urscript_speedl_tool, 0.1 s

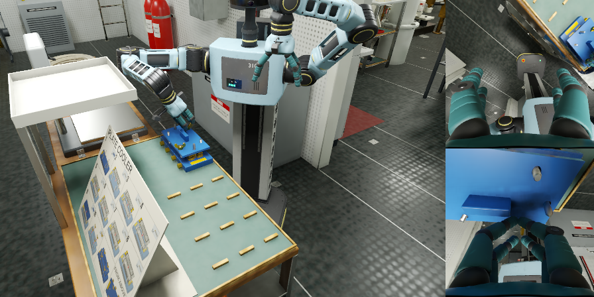R -146 601 1055, 36 89 27, -60 0 80, 0, tips 19 -10 131, 19 4 129, -19 10 131, -19 -10 131. L 162 370 924, 0 100 0, -94 0 33, 112, tips 19 66 131, 19 -66 131, -19 -66 131, -19 66 131. Base. Camera 710, -1 56 83, 100 2 0

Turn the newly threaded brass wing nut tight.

speedl(in_tool([-0.052, 0.096, 0.028, 0.00, 0.00, 0.00]), a=5) # right
rq_move(252) # right
set_thumb([0.000, 0.000, 0.000]) # right
set_index([0.000, 0.011, 0.003]) # right
set_middle([0.000, 0.000, 0.000]) # right
set_ring([0.000, 0.000, 0.000]) # right
speedl(in_tool([-0.007, 0.006, -0.003, 0.00, 0.00, 0.00]), a=5) # left
rq_move(0) # left
set_thumb([0.000, 0.000, 0.000]) # left
set_index([0.000, 0.000, 0.000]) # left
set_middle([0.000, 0.000, 0.000]) # left
set_ring([0.000, 0.000, 0.000]) # left
set_base([0.000, 0.000, 0.00])
